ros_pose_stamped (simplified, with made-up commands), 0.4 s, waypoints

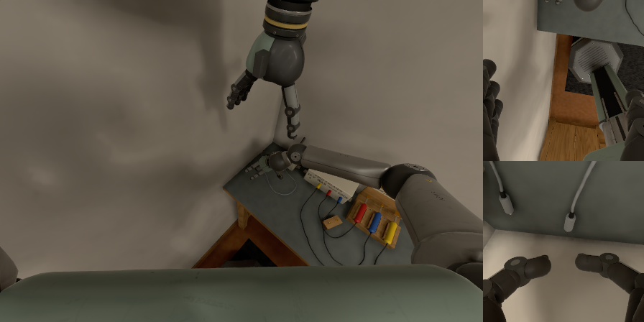R 634 -126 78, 59 11 -80, -55 77 -31, 22, tips 0 -21 129, 23 103 129, 0 19 131, -23 101 130. L 422 -55 535, 6 8 -99, -65 -75 -10, 126, tips 0 76 145, 23 -74 147, 0 -74 147, -23 -74 147. Base. Camera 130 -3 752, 60 -1 -80, -2 -100 0
right_pose: {position: {x: 0.6338, y: -0.1260, z: 0.0778}, orientation: {x: -0.332, y: 0.888, z: -0.057, w: 0.313}}
right_gripper: {position: 0.0219}
right_thumb: {thumb_x: 0.0000, thumb_y: -0.0210, thumb_z: 0.1290}
right_index: {index_x: 0.0230, index_y: 0.1027, index_z: 0.1291}
right_middle: {middle_x: 0.0000, middle_y: 0.0187, middle_z: 0.1308}
right_ring: {ring_x: -0.0230, ring_y: 0.1009, ring_z: 0.1303}
left_pose: {position: {x: 0.4216, y: -0.0552, z: 0.5346}, orientation: {x: -0.936, y: 0.350, z: -0.012, w: 0.049}}
left_gripper: {position: 0.1261}
left_thumb: {thumb_x: 0.0000, thumb_y: 0.0757, thumb_z: 0.1449}
left_index: {index_x: 0.0230, index_y: -0.0740, index_z: 0.1466}
left_middle: {middle_x: 0.0000, middle_y: -0.0740, middle_z: 0.1466}
left_ring: {ring_x: -0.0230, ring_y: -0.0740, ring_z: 0.1466}
base: {forward: 0.0000, left: 0.0000, turn_left: 0.000}

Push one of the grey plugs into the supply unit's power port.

right_pose: {position: {x: 0.6400, y: -0.1240, z: 0.0706}, orientation: {x: -0.333, y: 0.900, z: -0.042, w: 0.278}}
right_gripper: {position: 0.0220}
right_thumb: {thumb_x: 0.0000, thumb_y: -0.0206, thumb_z: 0.1285}
right_index: {index_x: 0.0230, index_y: 0.1026, index_z: 0.1293}
right_middle: {middle_x: 0.0000, middle_y: 0.0182, middle_z: 0.1303}
right_ring: {ring_x: -0.0230, ring_y: 0.1017, ring_z: 0.1299}
left_pose: {position: {x: 0.4219, y: -0.0548, z: 0.5345}, orientation: {x: -0.936, y: 0.350, z: -0.012, w: 0.048}}
